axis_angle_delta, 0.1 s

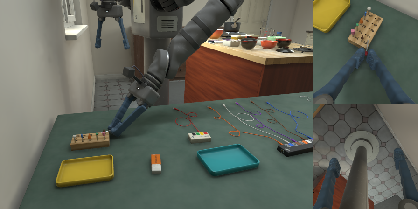R 290 178 211, 0 0 -100, 78 -62 0, 124. L 382 578 20, 70 11 -71, 16 -99 0, 5. Camera 486 1138 336, -36 -85 -39, -92 39 1

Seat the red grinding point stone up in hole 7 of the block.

left position: 0.0 0.0 1.5; gripper: 0.6
